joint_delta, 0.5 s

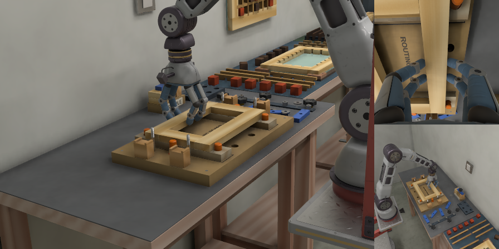R joints -6 19 113 0 50 5, 784 47 35, -2 0 -100, 100 1 -2, 40, tips 19 -28 146, 18 28 147, -18 28 147, -18 -28 146. Torso joints 324. Base. Camera -60 1215 531, 55 -77 -34, -82 -57 -5

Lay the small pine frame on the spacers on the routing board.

R532468486500548473507t500497500i500505499m500505499r500496499 B500500500
